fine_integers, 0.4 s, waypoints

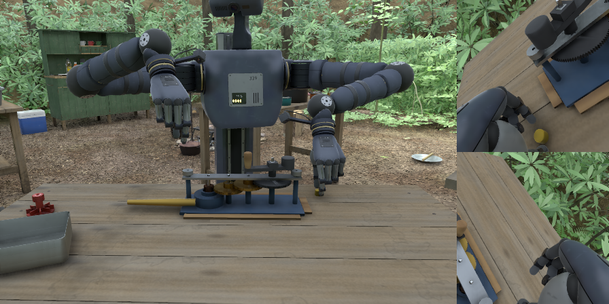R 552 -250 189, 0 0 -100, 97 26 0, 23, tips 15 20 124, 16 73 125, 6 43 74, -10 40 66, -22 39 60. L 519 106 23, -1 0 -100, -98 20 1, 20, tips 15 -22 124, 15 -72 125, 7 -43 74, -10 -40 66, -21 -40 59. Base. Camera 1305 -274 360, -95 17 -27, 18 98 -1
55173,-25040,18857,-19118,-24887,-13,2301,1524,2027,12395,1552,7323,12505,613,4332,7405,-996,4044,6627,-2154,3916,5956,51925,10565,2347,19789,-24298,-34,2042,1511,-2229,12412,1465,-7210,12512,661,-4332,7406,-993,-3983,6592,-2125,-3957,5916,0,0,0

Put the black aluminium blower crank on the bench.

55132,-25038,18884,-19120,-24890,-21,2344,1537,1993,12401,1547,7340,12506,605,4372,7328,-998,4048,6635,-2099,3906,5891,52583,8509,9302,19783,-24302,-67,2332,1512,-2040,12458,1427,-7357,12551,655,-4338,7350,-996,-3976,6580,-2118,-3913,5964,-20,0,-2
